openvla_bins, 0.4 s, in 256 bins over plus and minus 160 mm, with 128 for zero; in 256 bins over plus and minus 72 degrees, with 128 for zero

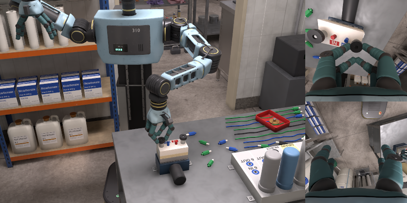R -450 -259 1299, 2 86 50, 100 0 -4, 112, tips 19 -66 131, 19 66 131, -19 66 131, -19 -66 131. L 25 134 1288, 2 87 50, -89 25 -39, 21, tips 19 19 131, 19 -18 131, -19 -7 127, -19 5 127. Base. Camera 908, -2 -86 -50

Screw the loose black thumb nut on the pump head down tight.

128 128 128 128 128 128 255 128 128 128 128 128 128 128 128 128 128 128 128 141 129 126 130 204 172 15 128 128 128 128 128 127 128 128 128 128 128 128 128 128 128
